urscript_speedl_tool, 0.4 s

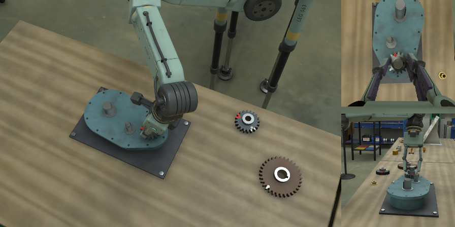R -105 835 389, -35 92 18, 45 -1 89, 45. Camera 939, -5 89 45, 100 6 0

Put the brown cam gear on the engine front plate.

speedl(in_tool([0.019, 0.005, -0.088, 0.01, 0.00, -0.02]), a=5)
rq_move(122)
